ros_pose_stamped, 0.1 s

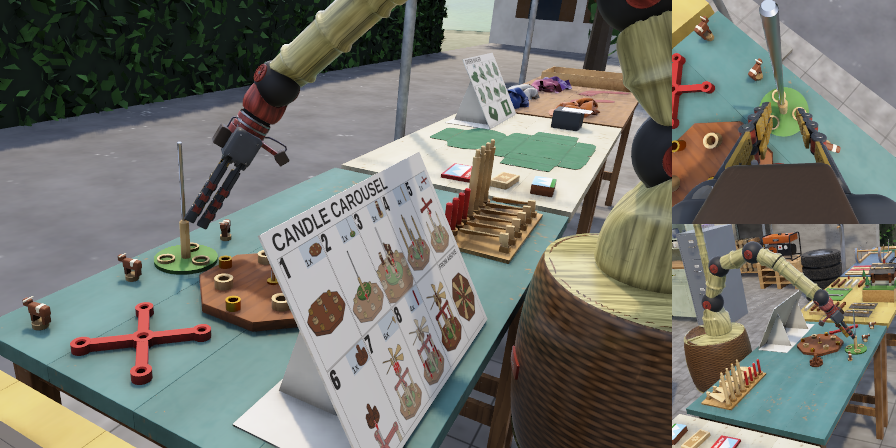R 792 -126 102, 48 21 -85, 40 -92 0, 40. Base. Camera 391 837 500, 13 -92 -38, -99 -16 5
pose: {position: {x: 0.7921, y: -0.1264, z: 0.1022}, orientation: {x: -0.942, y: -0.198, z: -0.266, w: 0.056}}
gripper: {position: 0.0402}
base: {forward: 0.0000, left: 0.0000, turn_left: 0.000}

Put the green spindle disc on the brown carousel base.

pose: {position: {x: 0.7961, y: -0.1242, z: 0.0956}, orientation: {x: -0.942, y: -0.198, z: -0.266, w: 0.056}}
base: {forward: -0.0001, left: 0.0002, turn_left: 0.000}
